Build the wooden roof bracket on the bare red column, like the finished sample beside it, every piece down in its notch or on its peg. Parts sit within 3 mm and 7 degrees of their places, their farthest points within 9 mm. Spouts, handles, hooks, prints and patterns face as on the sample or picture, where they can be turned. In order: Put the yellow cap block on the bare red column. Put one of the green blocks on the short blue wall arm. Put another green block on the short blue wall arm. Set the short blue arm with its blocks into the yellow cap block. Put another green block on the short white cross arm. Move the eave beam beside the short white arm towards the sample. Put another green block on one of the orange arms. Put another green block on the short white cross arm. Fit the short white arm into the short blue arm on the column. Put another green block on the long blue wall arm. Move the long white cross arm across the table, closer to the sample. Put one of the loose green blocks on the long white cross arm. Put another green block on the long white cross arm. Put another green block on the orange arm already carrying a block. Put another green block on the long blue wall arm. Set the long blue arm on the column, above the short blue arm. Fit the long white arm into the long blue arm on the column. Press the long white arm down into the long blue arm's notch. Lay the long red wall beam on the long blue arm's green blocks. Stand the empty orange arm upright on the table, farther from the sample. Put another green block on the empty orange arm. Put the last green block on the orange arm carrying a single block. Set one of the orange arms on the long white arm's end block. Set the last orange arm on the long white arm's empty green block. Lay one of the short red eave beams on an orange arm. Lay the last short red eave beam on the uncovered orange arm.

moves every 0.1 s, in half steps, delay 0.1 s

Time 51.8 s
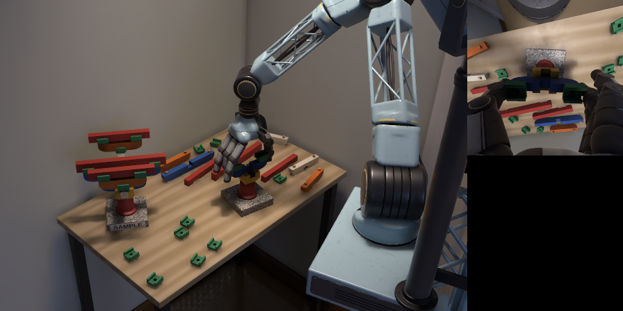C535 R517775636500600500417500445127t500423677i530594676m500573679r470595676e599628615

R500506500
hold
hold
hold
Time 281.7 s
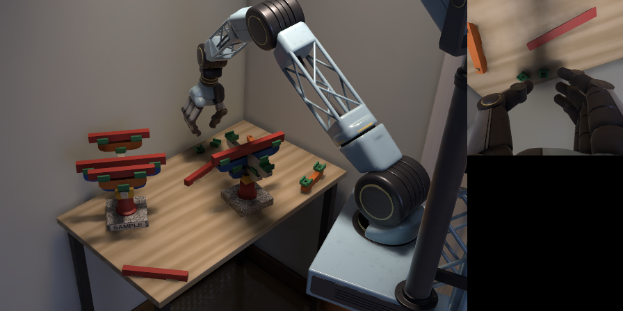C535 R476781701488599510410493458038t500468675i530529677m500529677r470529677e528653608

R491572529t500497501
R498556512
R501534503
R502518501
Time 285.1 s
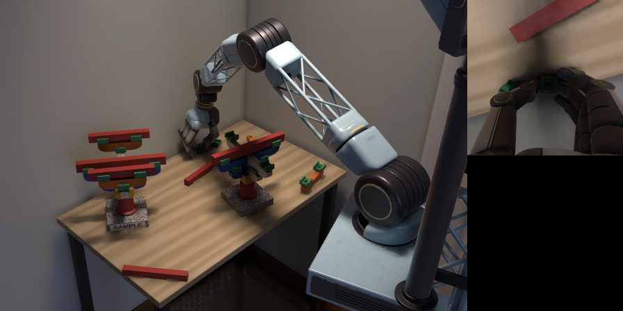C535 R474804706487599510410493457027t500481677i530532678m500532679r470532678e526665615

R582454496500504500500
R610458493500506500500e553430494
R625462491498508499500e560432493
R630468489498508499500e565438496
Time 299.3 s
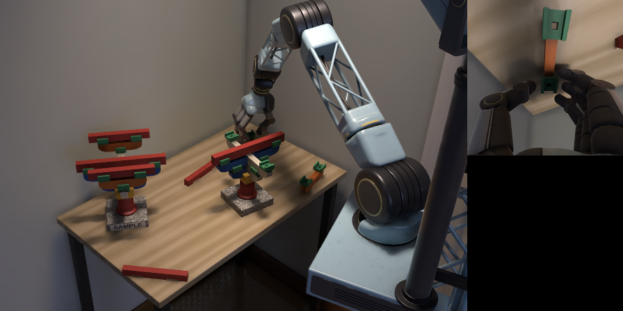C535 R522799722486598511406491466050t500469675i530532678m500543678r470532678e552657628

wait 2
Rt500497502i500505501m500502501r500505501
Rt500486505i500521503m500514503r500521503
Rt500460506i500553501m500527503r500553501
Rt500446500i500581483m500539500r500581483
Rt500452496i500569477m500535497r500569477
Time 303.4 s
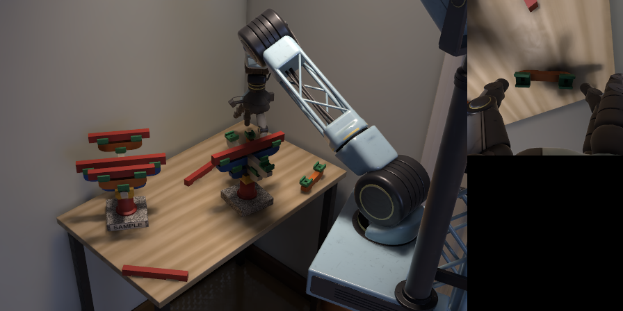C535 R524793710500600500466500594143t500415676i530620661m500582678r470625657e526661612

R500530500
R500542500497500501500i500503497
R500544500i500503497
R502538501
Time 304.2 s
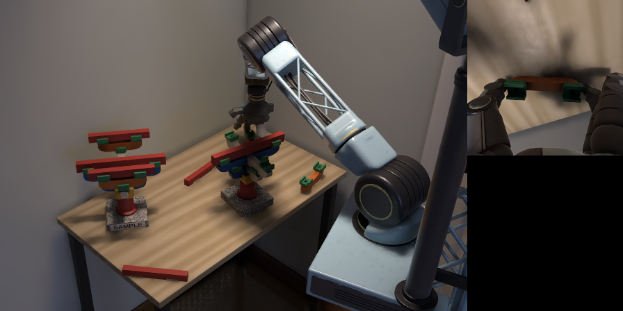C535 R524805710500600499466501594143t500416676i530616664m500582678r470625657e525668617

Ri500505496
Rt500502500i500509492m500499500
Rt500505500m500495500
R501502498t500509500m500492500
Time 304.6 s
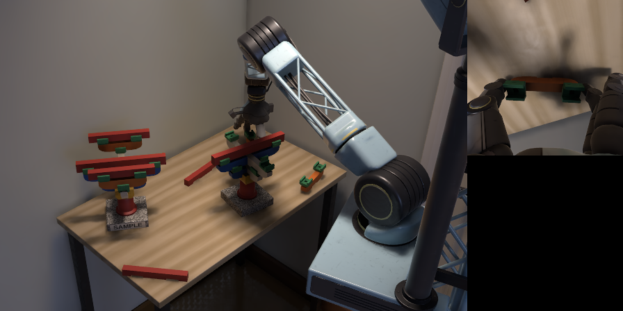C535 R524804710500600499466501594139t500417676i530620662m500580678r470625657e525668617

Rt500510500m500490500
Rt500501501m500496501r500499501
Rt500508502i500502498m500483503r500497503
R500498500t500518503i500498501m500468503r500494505
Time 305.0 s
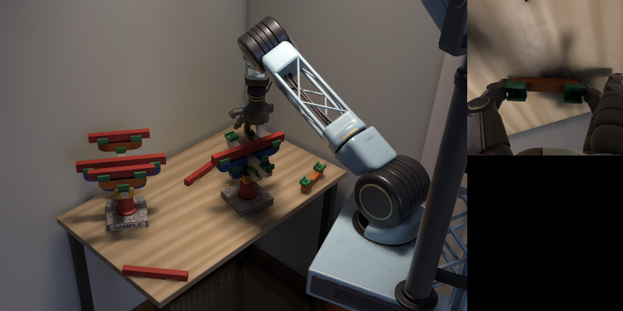C535 R524805710500600499466501594130t500421676i530619662m500575679r470624657e525668617

R500486500t500524503i500495504m500463502r500492506
R498468499t500525502i500494504m500462500r500492506
R499436497t500526502i500496503r500492506e500464475
R500410491500502500500i500497502m500462500r500492505e503450465
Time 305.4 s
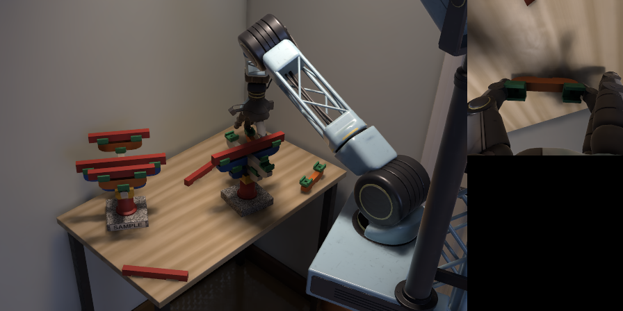C535 R524798710500600499466500594127t500423677i530609670m500573679r470615664e526664614

R502392479500512500500t500525502m500461500r500492505e503434452
R502390462500526500500r500492505e498430440
R499398447498540499500i500501499r500493504
R494412438498550499500r500493504
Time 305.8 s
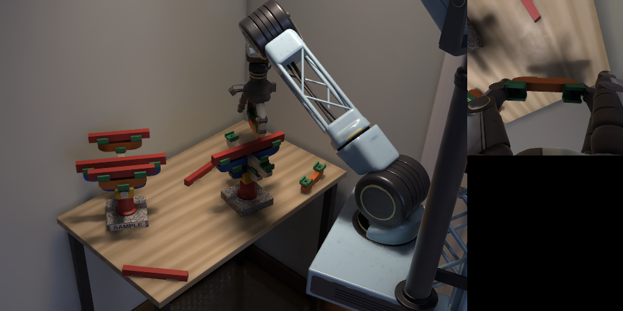C535 R524775702499600500483500599127t500424677i530605672m500574679r470605670e526649602

R491424432498554499500r500493504
R488430428498556499500
R485436426498556499500r500495503
R481440424498556499500t500524502r500495503e480466415
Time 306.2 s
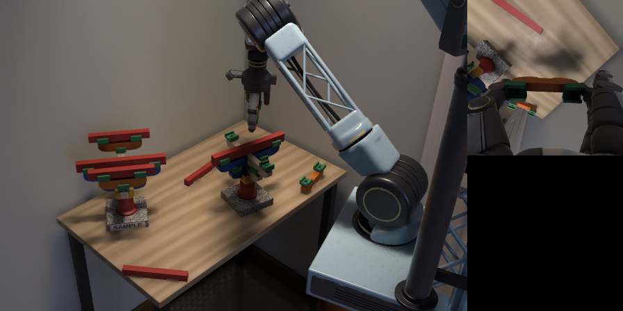C535 R522760688499600500524500597126t500424676i530603674m500574679r470599674e523637585

R473446422498556499500
R468450420496556498500
R462456419496556498500
R453466418498554499500
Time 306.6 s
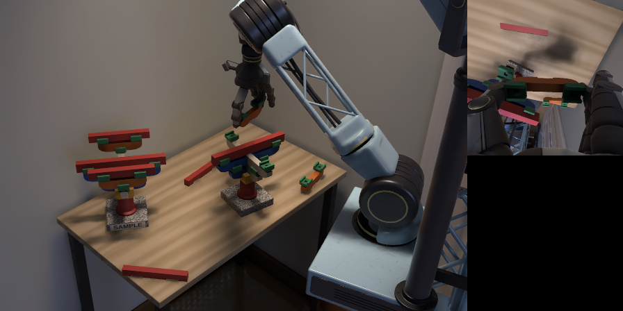C535 R516749671499600500561501579127t500424676i530603674m500574679r470595676e520631566

R443486424498546499500e471498422
R442504433498536499500e467510435
R457522457498520499500
R474528477
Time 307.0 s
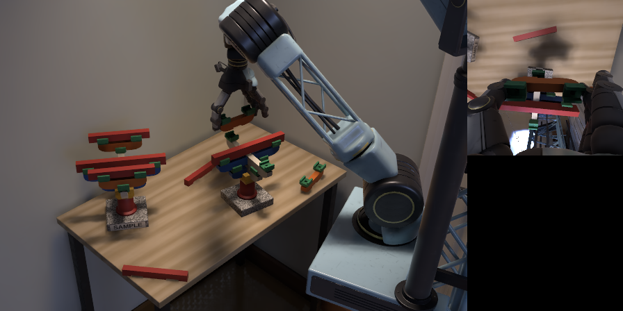C535 R505749657499600500580500560127t500424676i530603674m500573679r470595676e514631552

R489524494
R496516498
hold
hold
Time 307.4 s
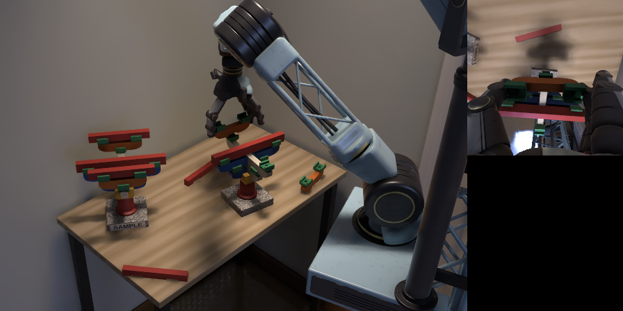C535 R503753656499600500580501560127t500424676i530603674m500574679r470595676e513633553

hold
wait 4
R500502500501500498500
R503506499502500496500
R503506499
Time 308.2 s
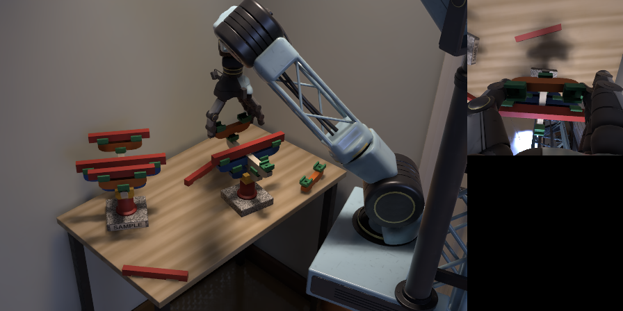C535 R503753656501600500580499560127t500424676i530603674m500574679r470595676e512633552

R502506501
R500506500
R500506500
R500506500
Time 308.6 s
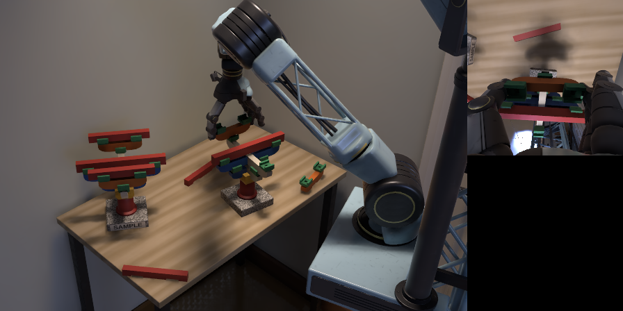C535 R504755656501600500580499560127t500424676i530603674m500574679r470595676e512634552

R502506501
R500506500
R500506500
hold
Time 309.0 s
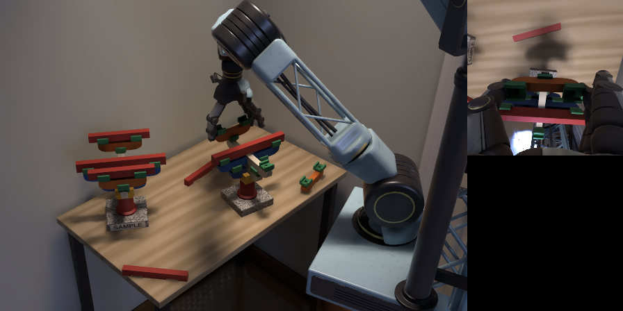C535 R504756656501600501580499560127t500424676i530603674m500574679r470595676e511634553

hold
hold
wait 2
R501500498502504501500
R502502496502508501500
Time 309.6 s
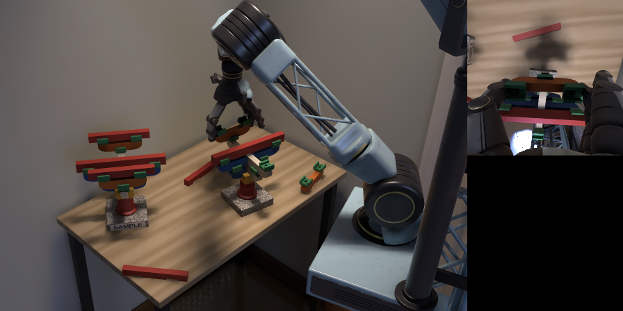C535 R504756656501600501581499559127t500424676i530603674m500573679r470595676e511634553

R500502496500508500500
R500502500500506500500
hold
hold
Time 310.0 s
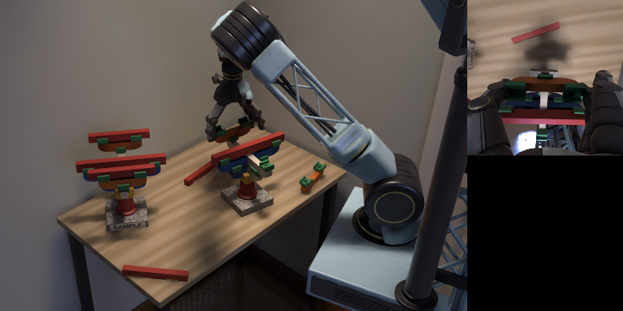C535 R504757656500600501583499555127t500424676i530603674m500574679r470595676e511635552

R501500498
hold
hold
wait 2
R500500500t500512502i500503498m500480502
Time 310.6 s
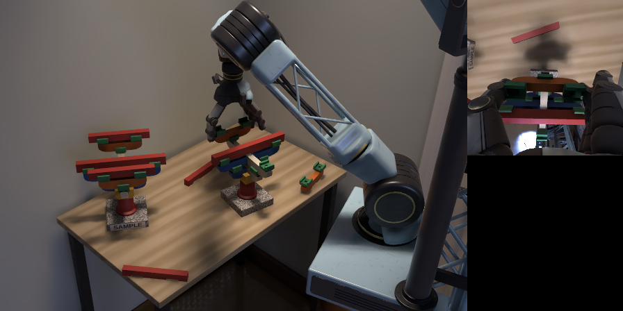C535 R504757656500600501583499555127t500423676i530602674m500574679r470595676e511635552

R500498500t500501500i500501500m500500501
Rt500499500m500501500
R500500500
Rt500499500m500499500
R500498500t500499500m500501500r500502499
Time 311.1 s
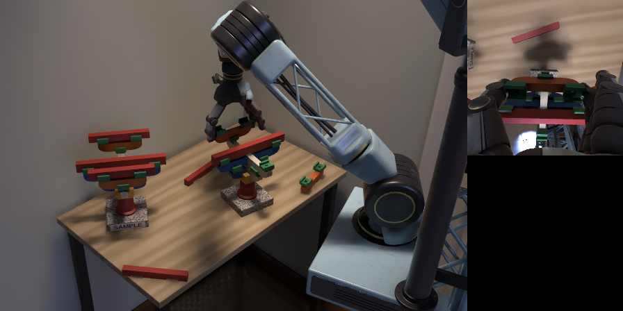C535 R504757656500600501583499555131t500422676i530603673m500576679r470595676e511635552

R501486498t500496500i500503498m500504500r500505497
R503470495t500495501m500505501
R513450484t500497500i500507495m500503500r500510495
R529442475500498500500i500513491m500501500r500517490e533464468
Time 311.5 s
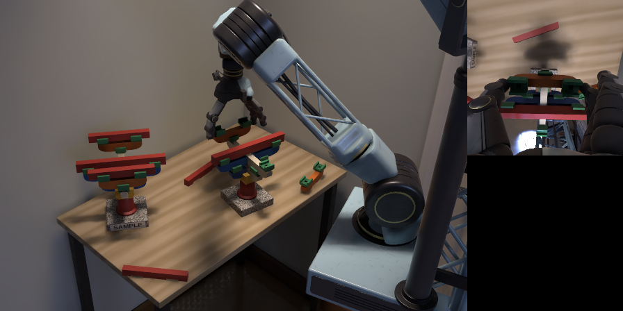C535 R505751654500600501583499555141t500417676i530606671m500581679r470600673e514631549

R562454467500492500500t500499500i500514490m500500499r500519488e545456470
R590478466498486499500i500513490m500501499r500515489e555450482
R611500475498482499500i500508493r500511492e559452500
R618516486498480499500i500505495r500507494e557460517
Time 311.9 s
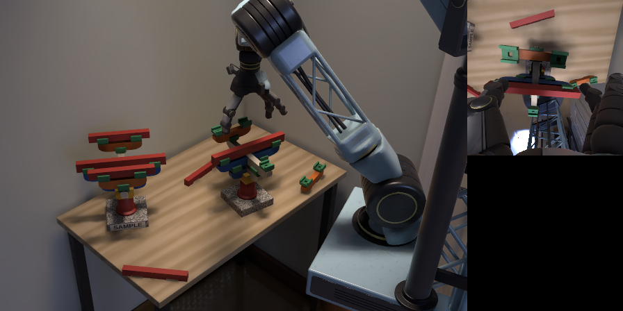C535 R522745648500600501578499563142t500416676i530621661m500581678r470620661e525621545

R622528496498480499500i500504496e550472533
R620534504498480499500i500505496r500501499e542480545
R615540513498480499500i500503497r500505496e534488556
R610544519501482498500i500505496r500505496e515504562
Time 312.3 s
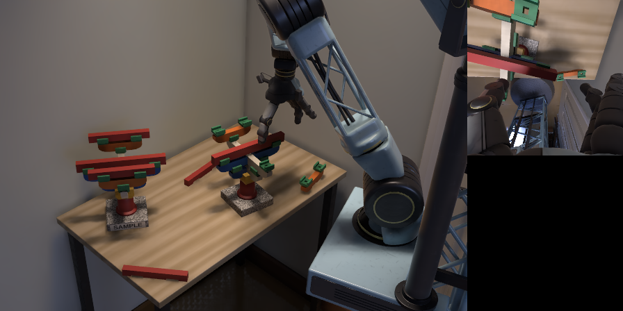C535 R548752649499600500567500574142t500416676i530623659m500582678r470622660e536616555

R596550524501484498500i500502498e480530564
R581554527501484498500e474538570
R567564531501486498500e491536581
R556578534500490500500e501538589
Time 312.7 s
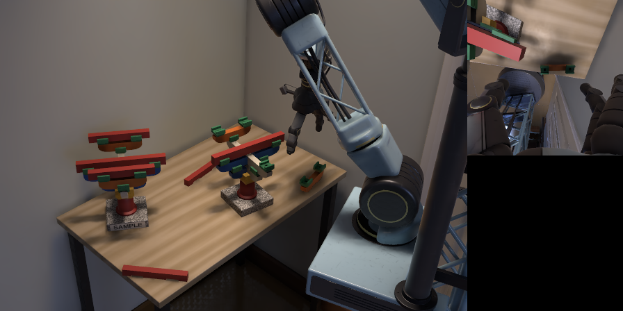C535 R566764654500600500558500582142t500416676i530625657m500582678r470624658e533622571

R543590534500492500500e499546592
R524598526e494550588
R513596518503498499500e492550575
R506578510
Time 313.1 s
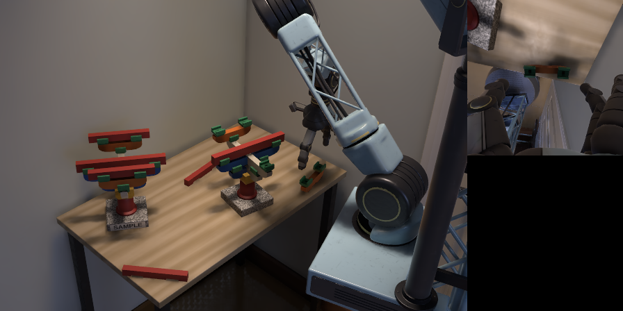C535 R573784660500600499554501584142t500416676i530625657m500582678r470623658e532633590

R500554504
R497530501
R498518499
hold
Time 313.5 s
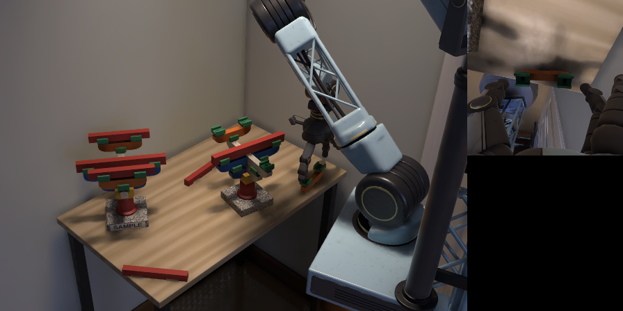C535 R573793661500600500554500584142t500416676i530625657m500582678r470623658e532637595

hold
hold
hold
hold
R500514500
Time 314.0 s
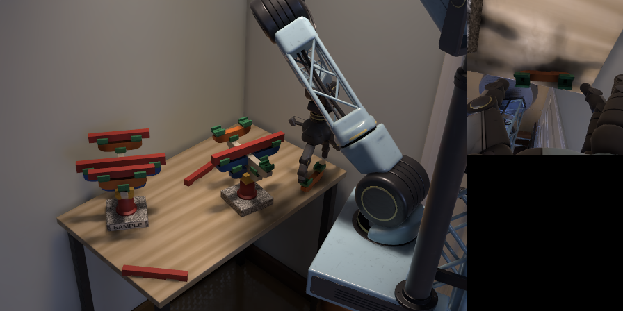C535 R573793661500600500554500584142t500416676i530625657m500582678r470623658e532637595

R501530498
R501542498
R499544497
R498538499e499524524
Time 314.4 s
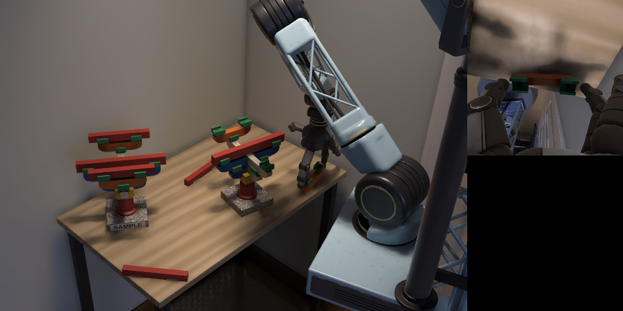C535 R573801660500600500554500584142t500416676i530625657m500582678r470623658e532641600

R500526500e498516517
R500512500e500508509
Re501502503
hold
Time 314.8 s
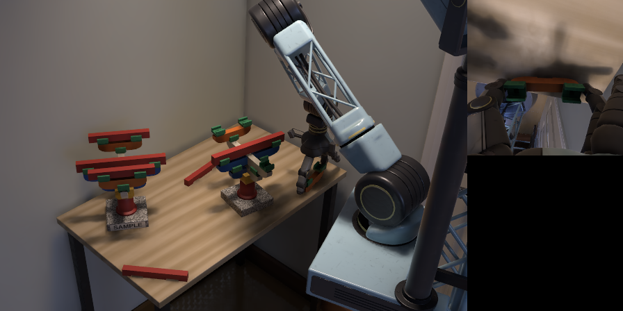C535 R573804661500600500554500584142t500416676i530625657m500582678r470623658e532644603

hold
R500502500t500501499m500498500
Rt500505499m500495500
Rt500508500m500491500
Rt500510500m500495500
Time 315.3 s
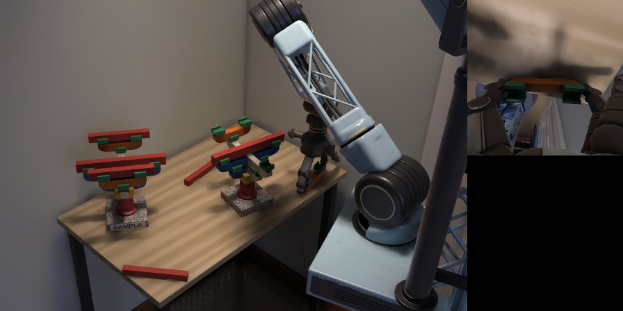C535 R572805661500600500554500584133t500420676i530625657m500576678r470623658e532644603

Rt500508500m500495500
R500498500t500504502i500497502m500486502r500499500
R500486500t500511503i500493506m500470503r500496503
R501466498t500520504i500493506m500458501r500493506
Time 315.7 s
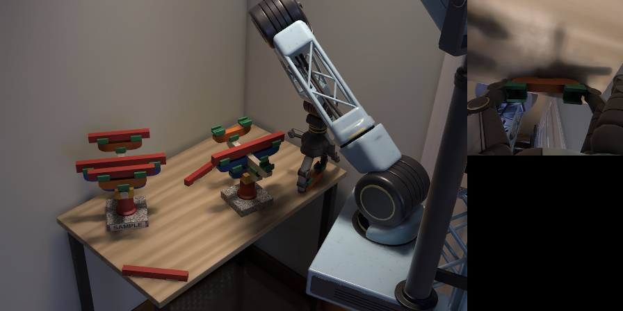C535 R572804661500600500554500584128t500422676i530622659m500573678r470619662e532643602

R498436495t500524504i500492506m500462501r500493505
R497410489t500528502i500492506m500462499r500495504e502448436
R490392477500504500500i500492506r500495503e498438413
R483390459499510502500t500527502i500492505m500461499r500494504e500436398
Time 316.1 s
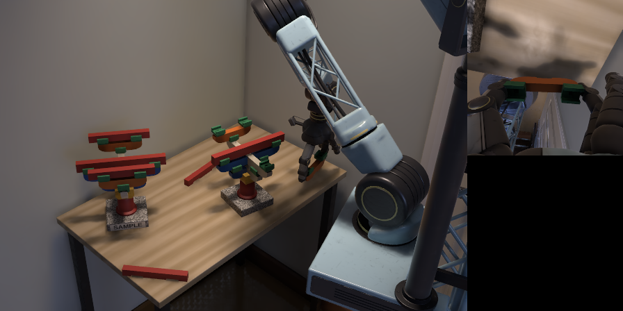C535 R572786658500600501555499583127t500423676i530613667m500573678r470612668e533632589

R475404448498514499500t500525502i500492505e500444398
R473424445498514499500t500524502i500492505r500494504e500454405
R467434446498514499500t500523502i500492505m500462500e509456410
R465440443498516499500i500492504e538446411
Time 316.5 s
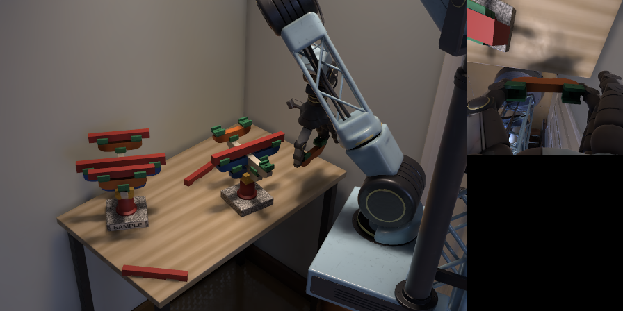C535 R566768647499600501564499577127t500423676i530603673m500573678r470605672e534620568

R460440438498516499500e567436416
R456444438498516499500e582436421
R450448440498516499500i500496501m500463500r500501499e590444428
R444450439498516499500t500525503i500497501m500460500e597452436
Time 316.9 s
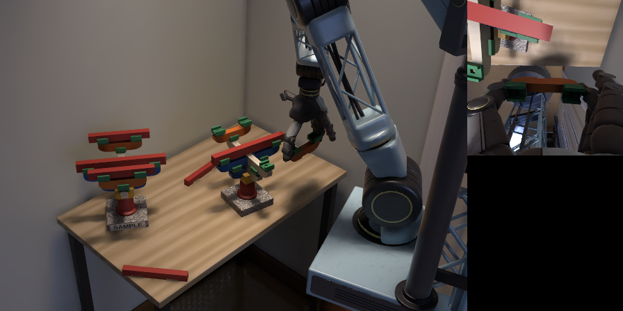C535 R557756634500600501573499569127t500423676i530597675m500573678r470603673e551607550

R438454438496516500500r500500499e598458448
R429458438497518501500r500498501e596466465
R421472445498518499500r500496502e569478480
R414490452498514499500r500494503e517494489
